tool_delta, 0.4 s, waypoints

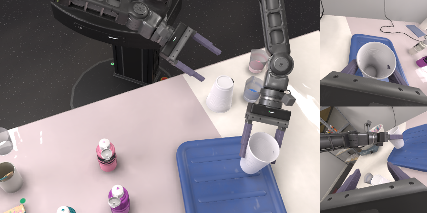R 175 778 717, 85 38 -37, -51 41 -75, 86. L 307 868 455, -19 63 -75, -98 -11 15, 76. Camera 1753, 3 81 58, 100 -4 0

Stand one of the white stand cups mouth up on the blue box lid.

R450483538495484469500 L475494520506499511498
